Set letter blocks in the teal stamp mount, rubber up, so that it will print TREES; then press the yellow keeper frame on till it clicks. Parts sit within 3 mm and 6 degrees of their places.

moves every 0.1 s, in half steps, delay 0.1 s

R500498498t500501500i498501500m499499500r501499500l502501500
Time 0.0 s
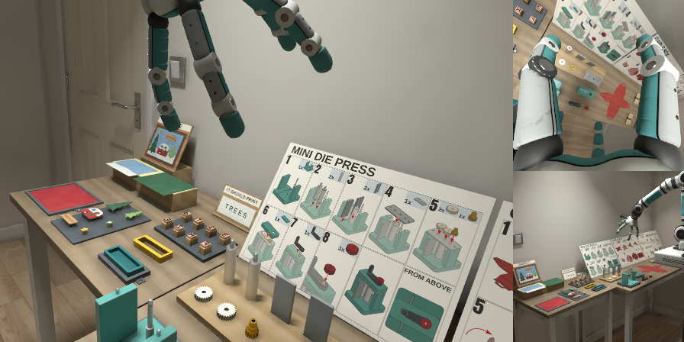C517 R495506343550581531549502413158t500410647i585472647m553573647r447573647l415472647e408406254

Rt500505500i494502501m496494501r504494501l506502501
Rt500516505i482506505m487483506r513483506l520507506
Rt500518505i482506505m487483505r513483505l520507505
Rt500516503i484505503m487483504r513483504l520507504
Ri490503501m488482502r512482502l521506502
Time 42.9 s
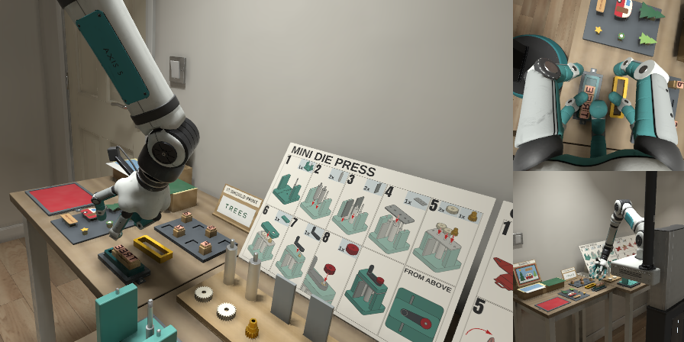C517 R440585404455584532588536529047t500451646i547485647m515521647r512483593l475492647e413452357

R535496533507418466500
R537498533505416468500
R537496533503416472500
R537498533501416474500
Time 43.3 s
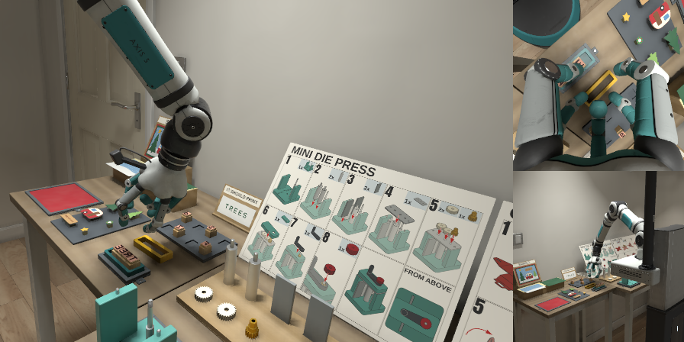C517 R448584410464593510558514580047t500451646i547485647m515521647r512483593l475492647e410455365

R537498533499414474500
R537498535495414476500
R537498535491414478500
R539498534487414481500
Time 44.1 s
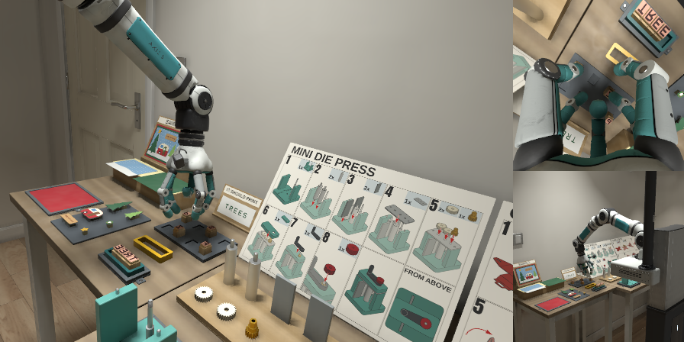C517 R467584426506597475439524576047t500451646i547485647m515521647r512483593l475492647e403467382

R537502531471420487500
R531508525468428489500
R523512521470440493500
R519522515480462495500
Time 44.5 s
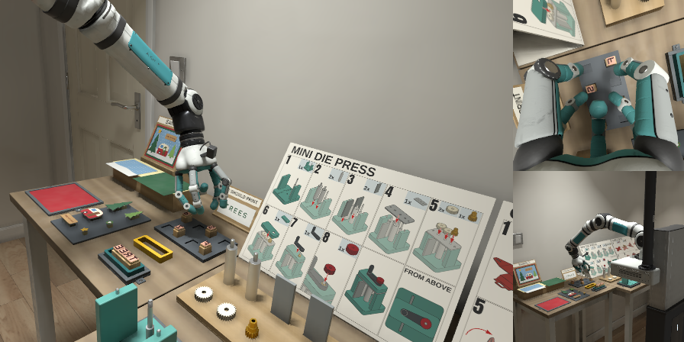C517 R476585433533588467411541521047t500451646i547485647m515521647r512483593l475492647e399475388

R516530509490480498500
R508530502496492498500
R502522500
R500512498
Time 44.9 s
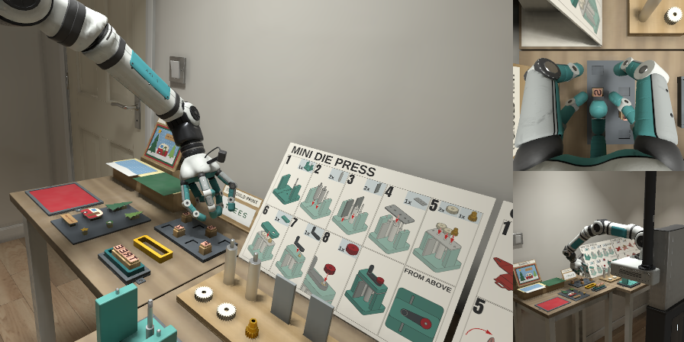C517 R480591436541584465410544499047t500451646i547485647m515521647r512483593l475492647e399484391

R500506498
hold
R500500496
hold
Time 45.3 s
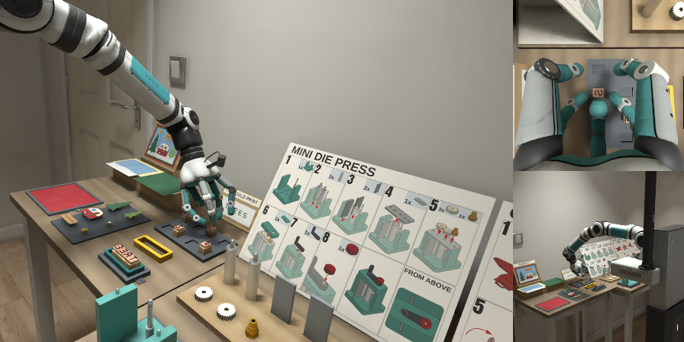C517 R480593436541584465410544499047t500451646i547485647m515521647r512483593l475492647e399486391

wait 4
R500498496
hold
hold
hold
R500510498
R500522496500498500500
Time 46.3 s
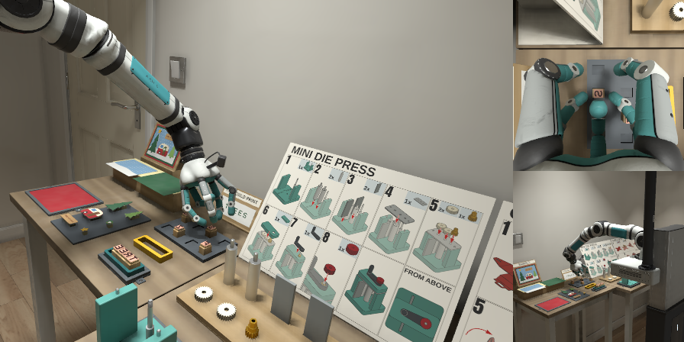C517 R480593436541584465410544499047t500451646i547485647m515521647r512483593l475492647e399486391

R498530496
R500526498
R500520498
R500510498
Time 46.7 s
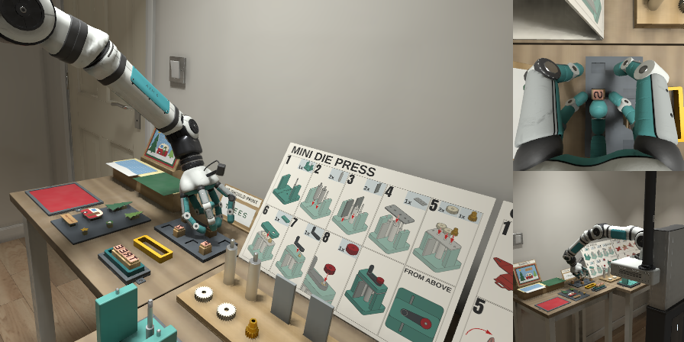C517 R480599436542584465410544499047t500451646i547485647m515521647r512483593l475492647e399491391

hold
hold
hold
Rm495493501l508503501
hold
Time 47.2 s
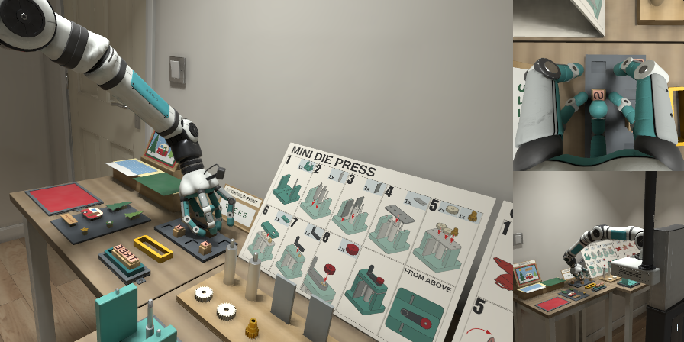C517 R480601436542584465410544499047t500451646i547485647m515521647r512483593l475492647e399493391

Rm494492500l508503501
Rm496495499l507502499
Rm495493497l510503497
R498500496m492490495l514506495
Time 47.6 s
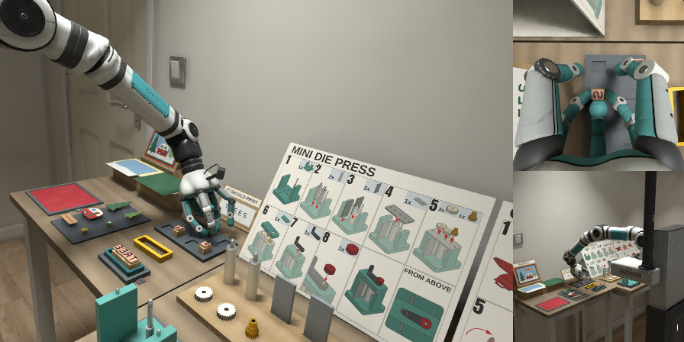C517 R480601436542584465410544499043t500451646i547485647m511515649r512483593l481493649e399493391

Rm489488492l515507493
Rm486487490l517509490
Rm485488490l515511491
Rm484489490
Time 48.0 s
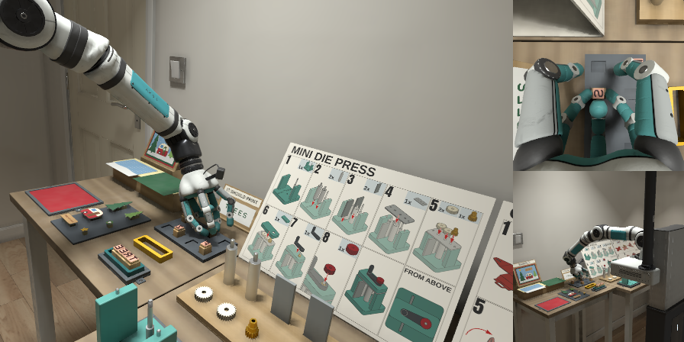C517 R480601436542584465410544499042t500451646i547485647m512513649r512483593l484493649e399492391

hold
hold
R500474498
R496450496
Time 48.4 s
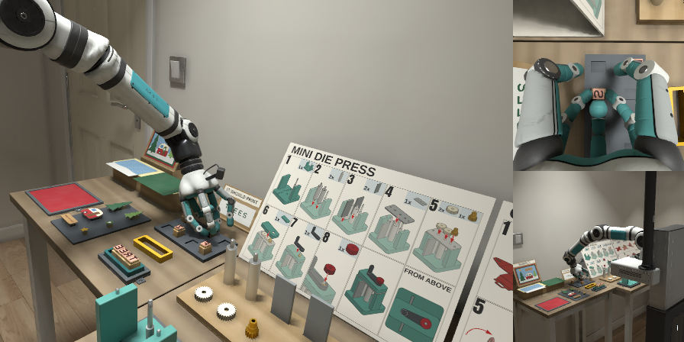C517 R480601436542584465410544499042t500451646i547485647m511514649r512483593l484494649e399492391

R477434483
R453436466
R430456453
R414484445498500500500
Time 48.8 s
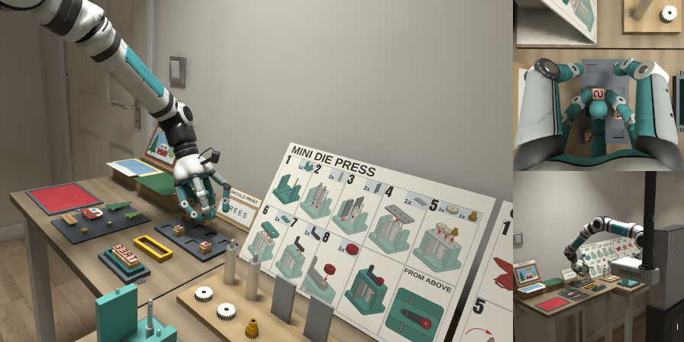C517 R475589432542584465410544499042t500451646i547485647m511514649r512483593l483494649e397475390

R410496440
R410498440496502498500
R410500440
R414500443
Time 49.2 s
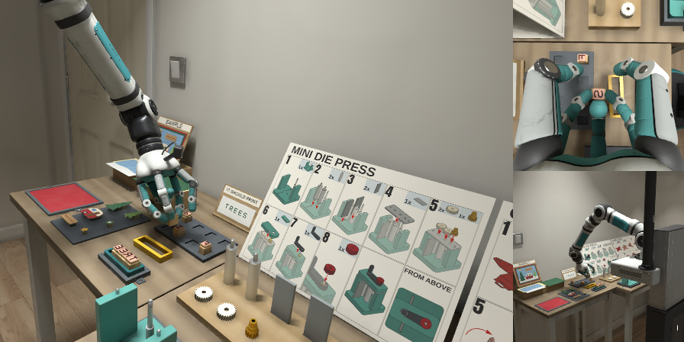C517 R455586420543583464411546498042t500451646i547485647m511514649r512483593l483494649e390457388

R422498449
R432500453498500500500
R445506462
R459510470
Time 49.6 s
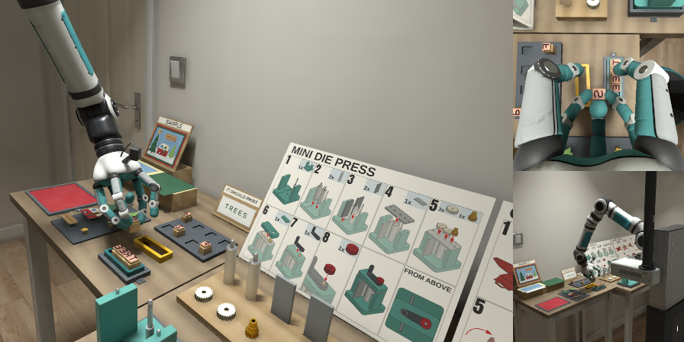C517 R438587409544582464411546498042t500451646i547485647m511514649r512483593l483494649e383448387

R475516483
R488520492
R496514494498502500500
R500506496
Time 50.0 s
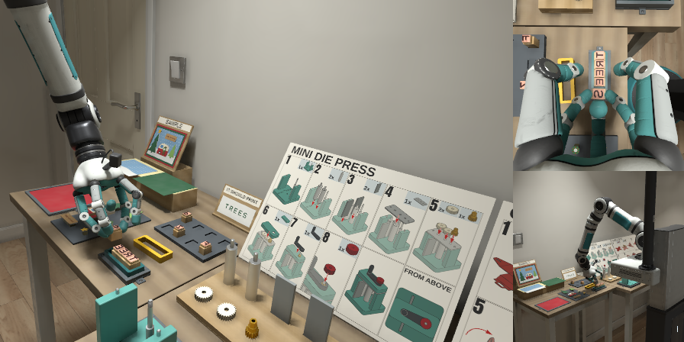C517 R432590405544582463411546497042t500451646i547485647m511514649r512483593l483494649e381448388

hold
hold
hold
R500506498498496492500
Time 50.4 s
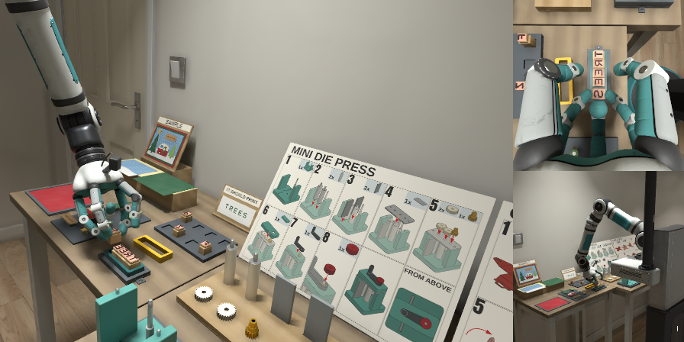C517 R432591405544582462411546498042t500451646i547485647m511514649r512483593l483494649e381449389

R498512498495494484500
R498514498493496484500
R500512498492500488500
R502512496494500494500
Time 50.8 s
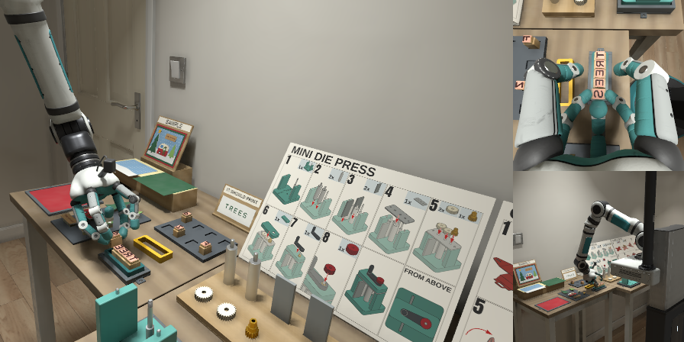C517 R432594405552575460417555493042t500451646i547485647m511514649r512483593l483494649e379453392

R502510494
R502506494500500498500
R500506496
R500508498502500502500
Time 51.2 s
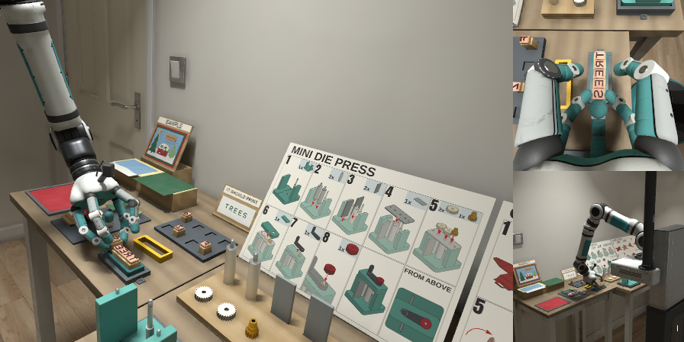C517 R432596404554573459418557492042t500451646i547485647m511515649r512483593l483494649e380456394

R502508496506500506500
R504506494510500510500
R504504494510500510500
R502500496506500506500
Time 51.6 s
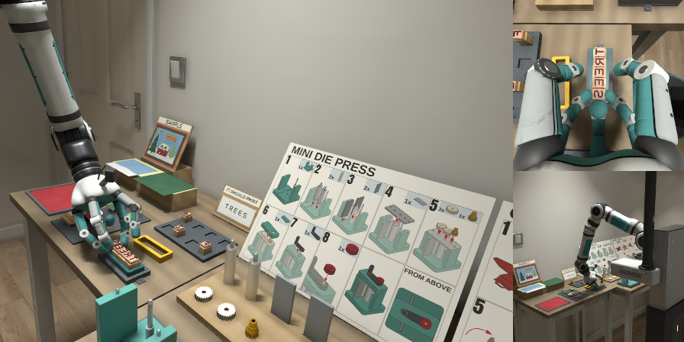C517 R433598404550578462415552495042t500451646i547485647m511515649r512483593l483494649e381456393

hold
hold
Rm505508500r500501509l490497501
Rm505507500r498503513l492497500
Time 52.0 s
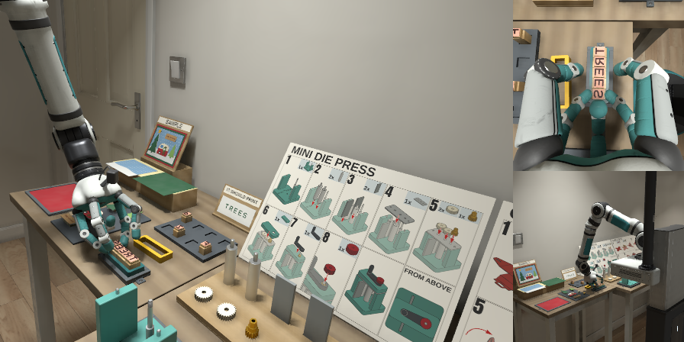C517 R433598404549579463414551495042t500451646i547485647m511515649r512483594l483494649e382455392

Rm505507500r498503513l492497500
Rm505507499r498503511l490497500
Rm505507499r499502508l491497499
Rm506508500r499501508l492498499
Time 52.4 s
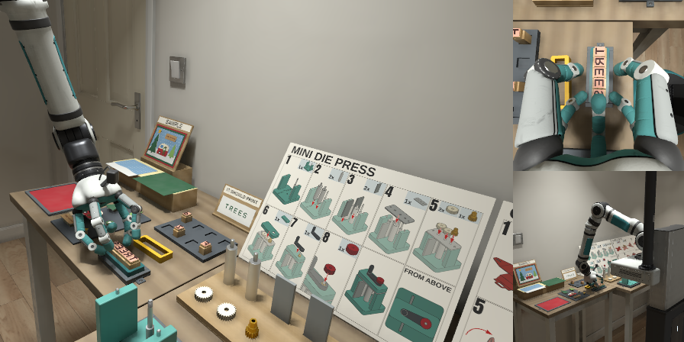C517 R433598404549579463414551496046t500451646i547485647m516522647r510486609l472491649e382455392

Rm505506500r499501507l495499498
Rr499501507
Rr499502507
Rr499502507
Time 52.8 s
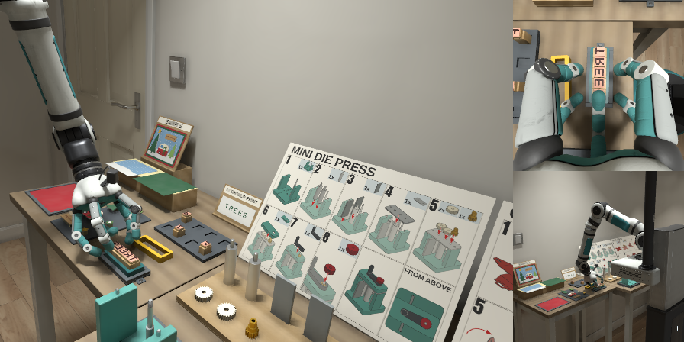C517 R433598404549579463414551496051t500451646i547485647m522529647r509488618l466489647e382455392

Rr499501505
hold
hold
R500486498
R500470498
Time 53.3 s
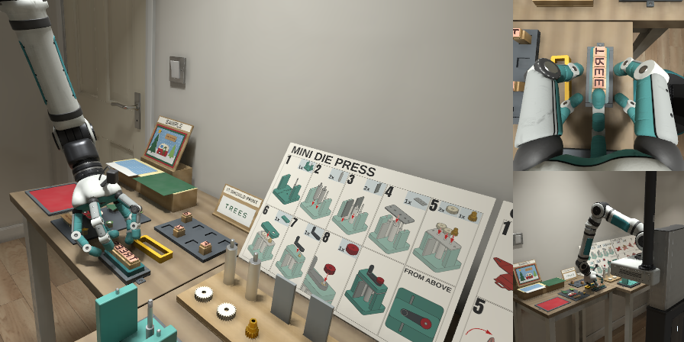C517 R433598404549579463414551495050t500451646i547485647m522530647r508489625l466489647e382455392

R500462496
R500464496
R500474498
R500484498
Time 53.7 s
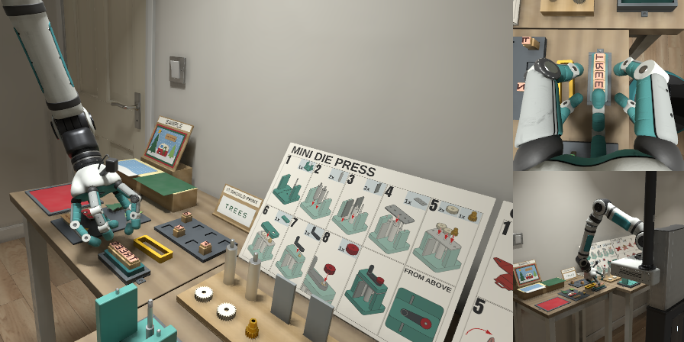C517 R433591404549579464414551495050t500451646i547485647m522530647r508489625l466489647e380449389

hold
hold
hold
Ri519493500m495493501r494509511l488496499
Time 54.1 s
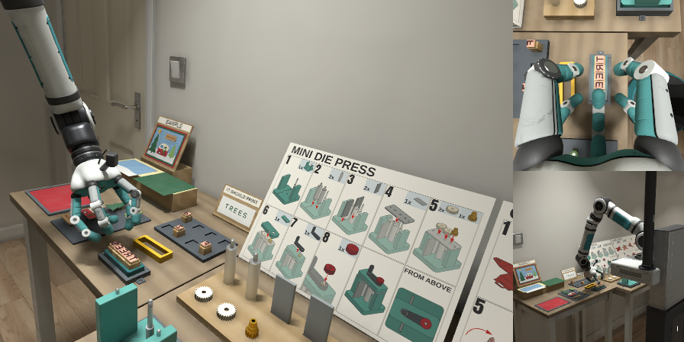C517 R433589404549579463414551496050t500451646i547485647m522530647r508489625l466489647e380448388

Rm493491500r492511512
Ri519494500m489485493r493510509
Ri510497499m489485492r490514511
Rm489486491r490514511
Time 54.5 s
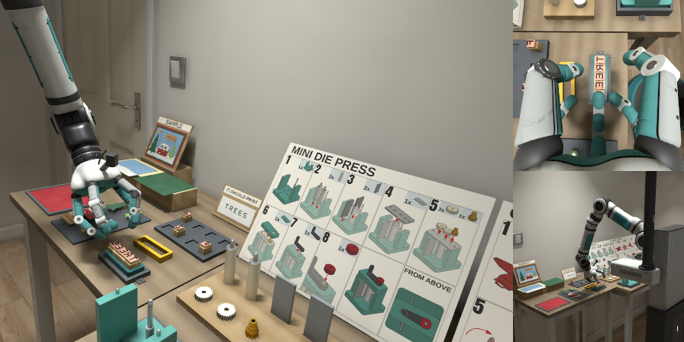C517 R433589404549579463414551496032t500451646i567478647m513518644r501500636l455485646e380448388

Rm490487489r490514509
Rm490487489r491513506
Rm491488488r492512504
Rm492489486r491512503
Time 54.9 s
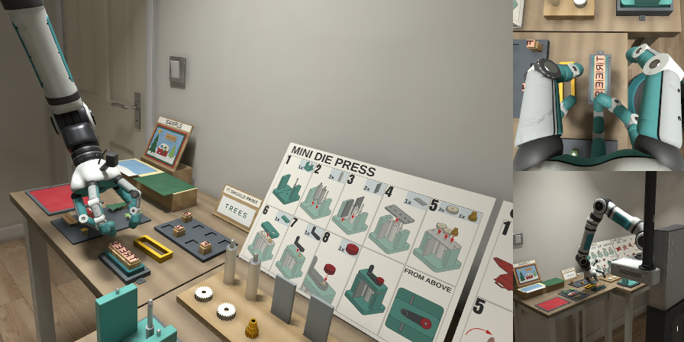C517 R433589404549579463414551496031t500451646i570477647m501501632r488516647l454485646e380448388

Rm493490486r491512502
Rm493491485r491512502
Rm494492484r491512501
R502496498502500504500m495493484r491512500
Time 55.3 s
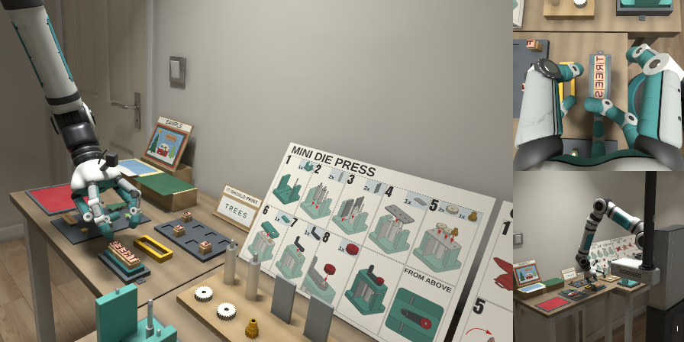C517 R433589404549579463414551496051t500451646i570477646m492489614r478531650l454485646e380448388

R510496502511496514500m496495485r491512500
R518496505523492525500m498497488r491513499
R526494507533484529500m499499491r491513498
R532492511543480532500r491512498
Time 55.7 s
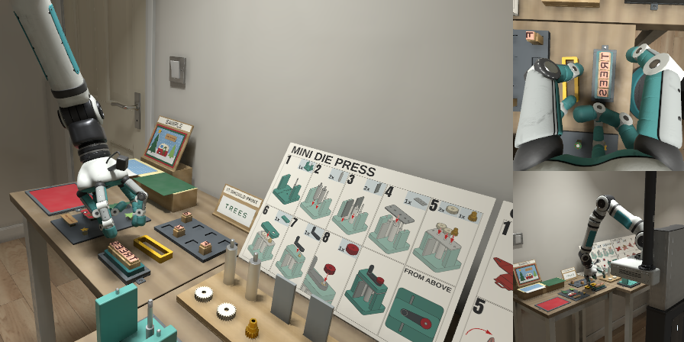C517 R435589405539589475408539497068t500451646i570477646m487483597r467546650l454485646e383444384

R530490509541478522500r491512497
R528492509536480509500
R520496509532482507500
R518496505528484503500
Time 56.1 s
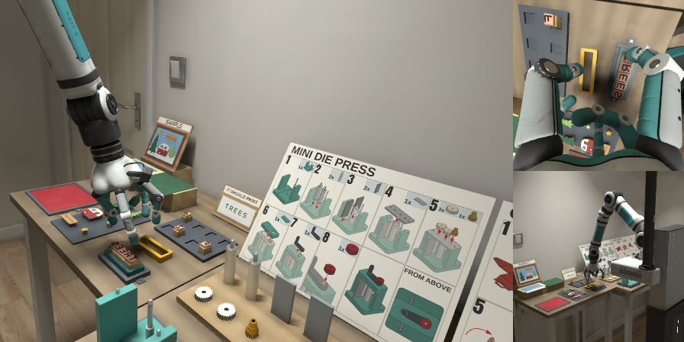C517 R441588409527596507404528491079t500451646i570477646m487483593r458558647l454485646e390438372

R518494503520488497500
R508498502514490499500
R504500504512492498500
R508498502512494494500
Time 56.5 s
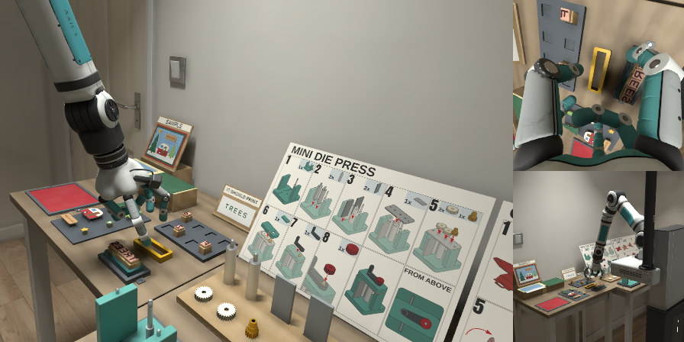C517 R443588411526594523406530486080t500451646i570477646m487483593r457559647l454485646e393437368

R510496500512494494500
R508498500512492492500
R510500502514488491500
R512500504517486487500
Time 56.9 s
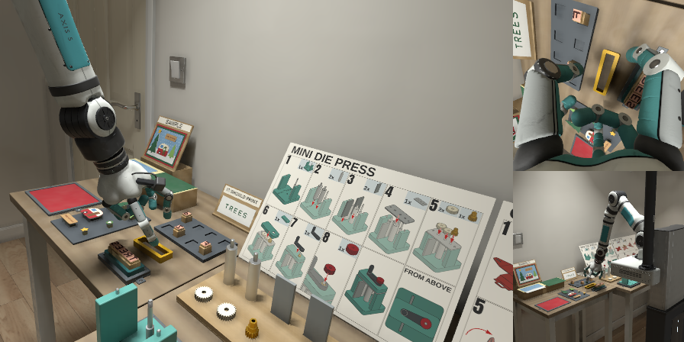C517 R446588412528590533408535483080t500451646i570477646m487483593r457559647l454485646e395438366

R510504504512490488500
R508508502508496494500
R504508500504498498500
R500506498
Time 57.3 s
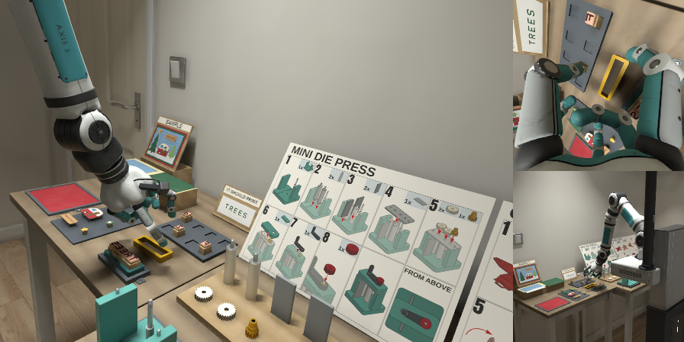C517 R448589413532585542411542481080t500451646i570477646m487483593r457559647l454485646e399440365

hold
hold
hold
R506516506
R514534513
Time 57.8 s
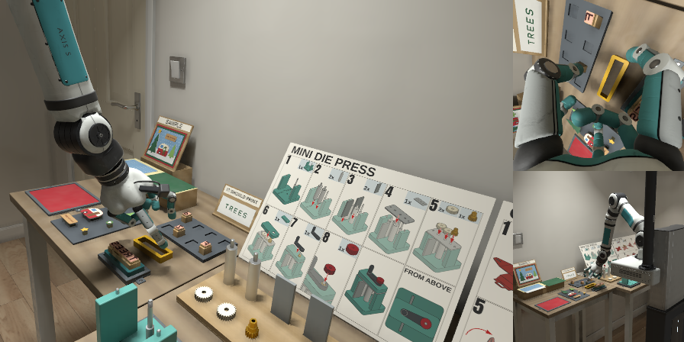C517 R448590413532585542412543481080t500451646i570477646m487483593r457559647l454485646e399441365

R516544513
R514544511
R506534506
R500518502
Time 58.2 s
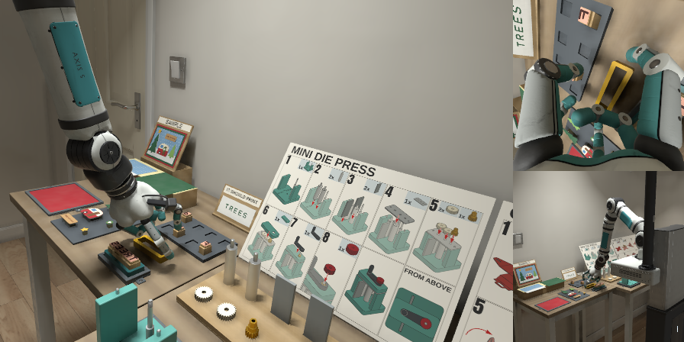C517 R451599416531585542411542481080t500451646i570477646m487483593r457559647l454485646e404450369

R500506498
hold
hold
hold
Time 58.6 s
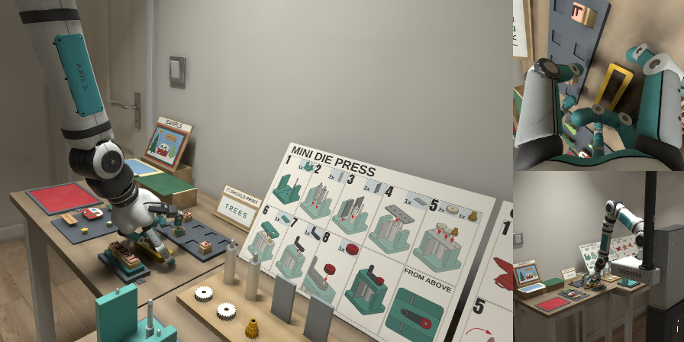C517 R451602417532585542412542480080t500451646i570477646m487483593r457559647l454485646e405452370

Ri482506501r511485501
hold
Ri485505500r510487500
Ri489504499r506491499
Ri486506498r510488498
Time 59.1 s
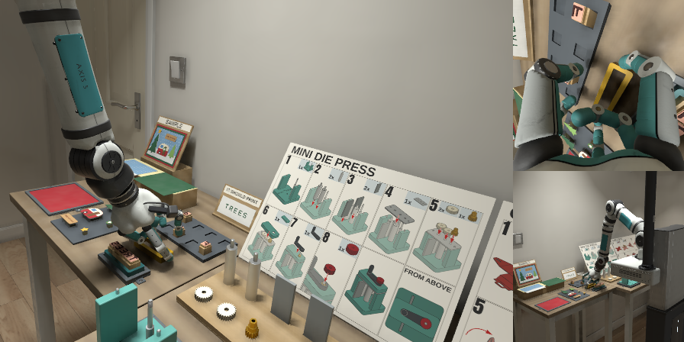C517 R451602417532585542412543481071t500451646i557480647m487483593r464549647l454485646e405452370

Ri483508498r513486498
Ri482510498r515486498
Ri483512498r517488498
Ri483514498r519489498
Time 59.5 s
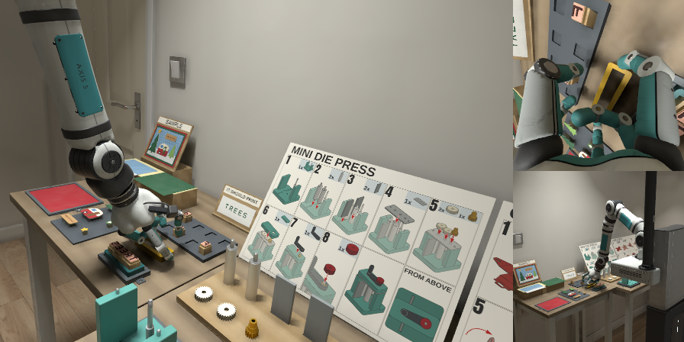C517 R451602417532585542412543481070t500451646i556480647m487483593r463547647l454485646e405452370

Ri484515497r520490497
hold
hold
R496478496
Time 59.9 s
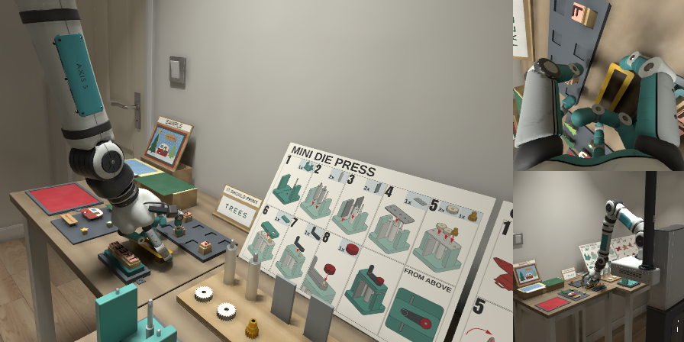C517 R451602417532585542412543481071t500451646i558483647m487483593r466551647l454485646e405452370

R490454490
R479436475
R468432459
R464450447500502500500
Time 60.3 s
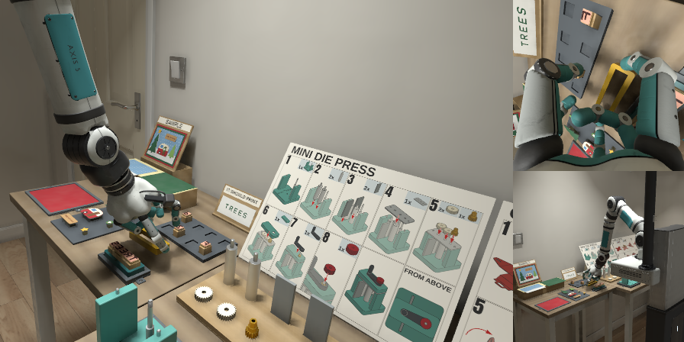C517 R449593414532585542412543481071t500451646i558483647m487483593r467551647l454485646e401444367

R466476441500504500500
R474496447498506502500
R482504457498506502500
R489512474500504500500
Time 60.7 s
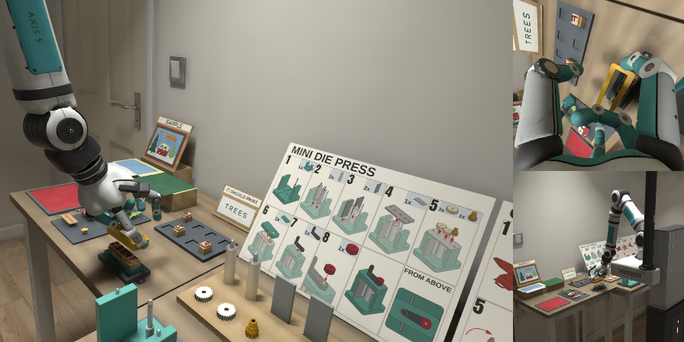C517 R442586403533585541411542483071t500451646i558483647m487483593r467551647l454485646e397436360

R495516486500502500500
R498512494
R500506498
hold
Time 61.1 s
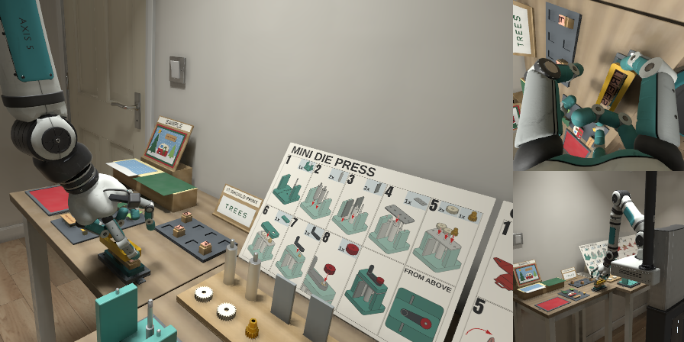C517 R441590399533585540411542485071t500451646i558483647m487483593r467551647l454485646e399437360

hold
hold
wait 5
R502502504504502496500
R506504506508504492500
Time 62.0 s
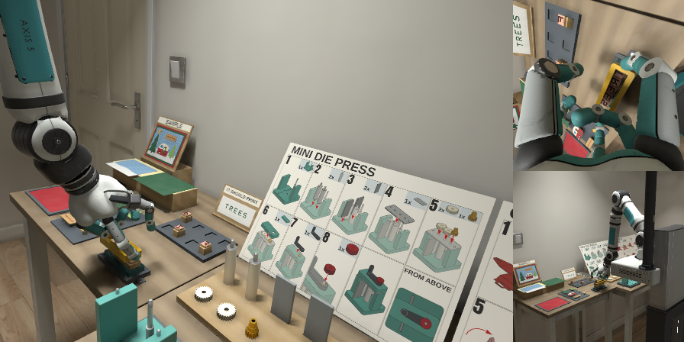C517 R441590399534585540411542485071t500451646i558483647m487483593r467551647l454485646e399438360

R504506504506504494500
R500506500
R500506498
R500510498
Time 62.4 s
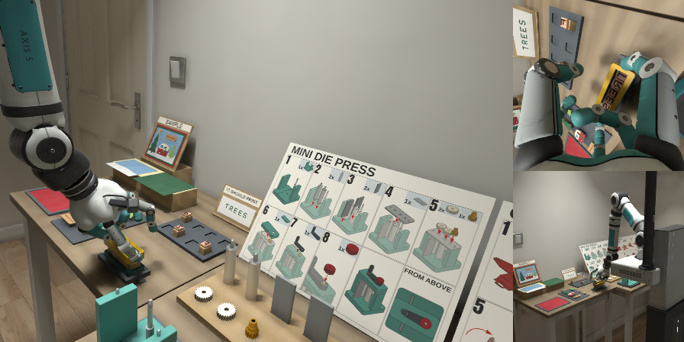C517 R442592400537583542412546488071t500451646i558483647m487483593r467551647l454485646e401440362

R500512498
R500510498
R500508498
R498510498
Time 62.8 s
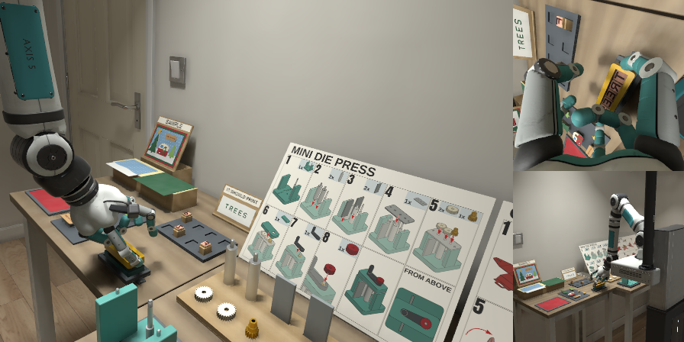C517 R442594400537583542412546488071t500451646i558483647m487483593r467551647l454485646e402442363

R498508498
R498504498
R500502498
hold
hold
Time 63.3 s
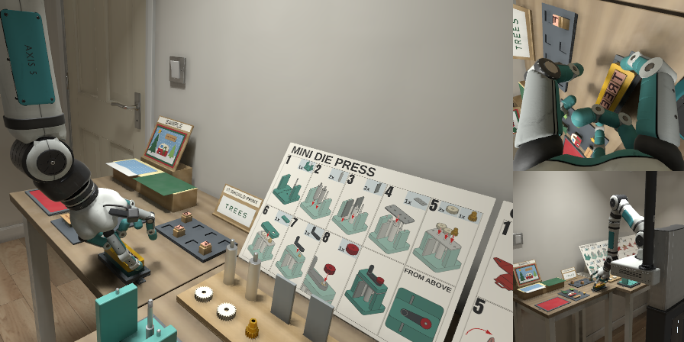C517 R442596400537583542412546488071t500451646i558483647m487483593r467551647l454485646e403444363

Ri512496500r492510500
Ri517494498r489515498
Ri520494497r488517497
Ri511495498r492509498
Ri500499501r499499501
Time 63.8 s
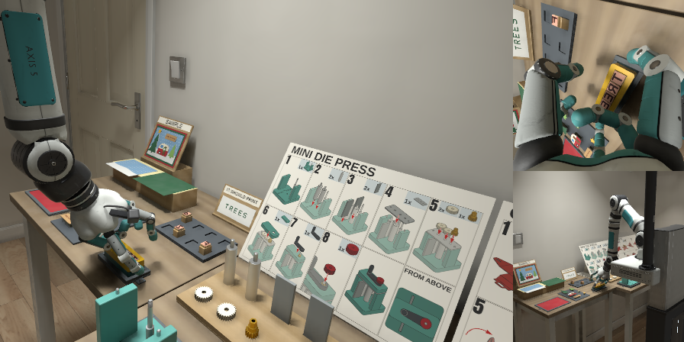C517 R442596400537583542412546488082t500451646i573479646m487483593r457564646l454485646e403444363

Ri494500502r502494502
Rr502494501
Ri496500500
hold
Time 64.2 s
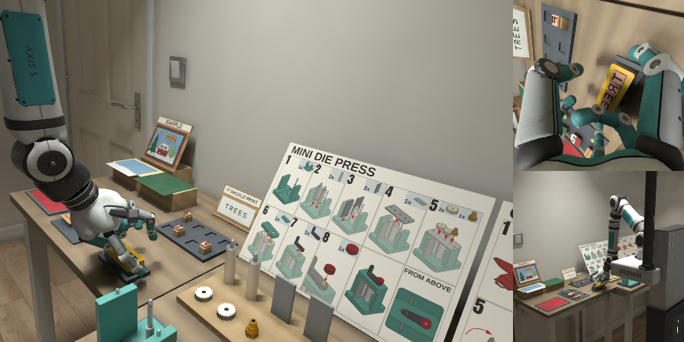C517 R442596400537583542412546488081t500451646i572477647m487483593r456562647l454485646e403444363

Rr500499500
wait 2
R498486498498498502500
R496474496496498504500
R496476496496500504500
R498486498
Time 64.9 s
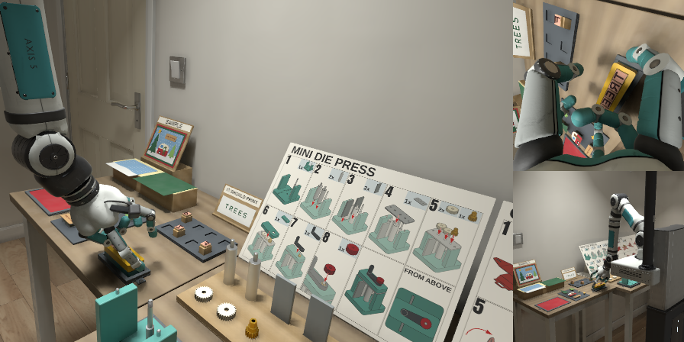C517 R442594400536584541411544487080t500451646i570477646m487483593r456560646l454485646e402441362

R500492498498500502500
hold
hold
hold
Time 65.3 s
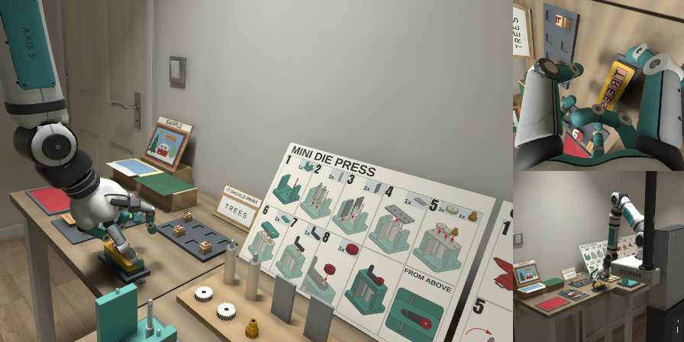C517 R441592400534585540411543486080t500451646i570477646m487483593r456560646l454485646e400439362

hold
hold
R500498500
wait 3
Ri482506501r511485501
hold
Ri484505500r510487500
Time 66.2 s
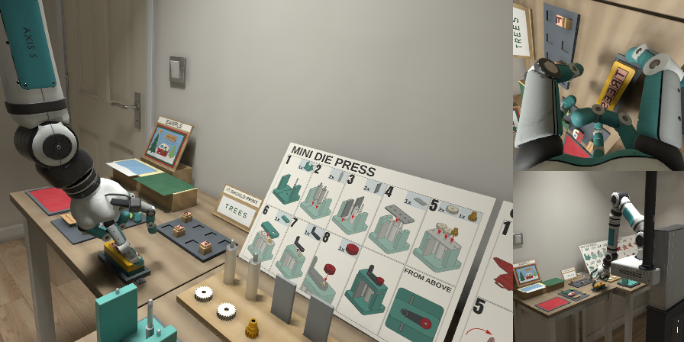C517 R441592400534585540411543486077t500451646i566479647m487483593r459557647l454485646e400439362

Ri493502499r505493499
Rr502497499
hold
hold
